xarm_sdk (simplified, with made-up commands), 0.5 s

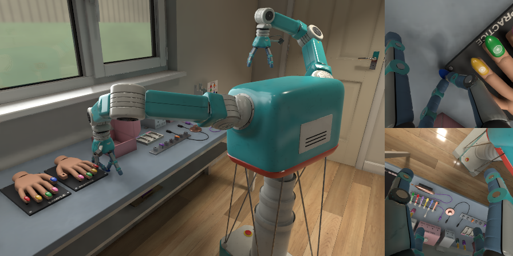R 329 -186 372, 0 0 -100, 0 100 0, 126, tips 0 -73 123, 72 0 123, 0 72 123, -72 0 123. L 373 593 30, 0 0 -100, -33 94 0, 3, tips 0 6 123, 86 0 117, 0 -10 124, -80 0 120. Base. Camera -557 834 560, 76 -53 -37, -57 -82 0
right.set_servo_cartesian([328.6, -185.6, 372.4, 179.9, 0.2, 179.9])
right.set_gripper_position(850)
right.move_thumb(0.0, -72.6, 123.2)
right.move_index(72.4, 0.0, 123.3)
right.move_middle(0.0, 72.4, 123.3)
right.move_ring(-72.4, 0.0, 123.3)
left.set_servo_cartesian([372.8, 593.3, 30.0, 179.9, 0.0, -160.9])
left.set_gripper_position(20)
left.move_thumb(0.0, 6.3, 123.5)
left.move_index(86.5, 0.0, 116.5)
left.move_middle(0.0, -10.1, 124.2)
left.move_ring(-79.6, 0.0, 120.0)
base.move(0.0, 0.0, 0.0)

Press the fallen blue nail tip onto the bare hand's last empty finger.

right.set_servo_cartesian([328.3, -185.6, 372.4, 179.9, 0.2, 179.9])
left.set_servo_cartesian([373.8, 595.8, 29.2, 179.9, 0.1, -160.9])
left.set_gripper_position(0)
left.move_thumb(0.0, 0.6, 120.3)
left.move_index(86.5, 0.0, 116.7)
left.move_middle(0.0, 0.8, 118.7)
left.move_ring(-79.3, 0.0, 120.2)
base.move(0.1, 0.0, 0.0)
